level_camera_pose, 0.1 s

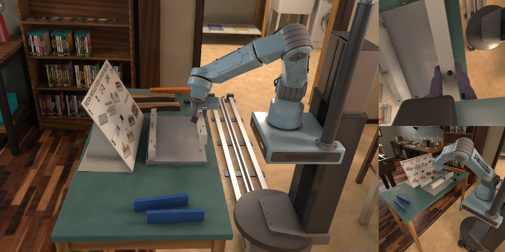R 60 636 1212, -2 92 39, 100 -1 6, 23. Base. Camera 1555, 2 49 87, 100 -5 0
R515659553498592539600499506023 B500500500

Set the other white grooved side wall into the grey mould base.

R515659553498592539600499506011
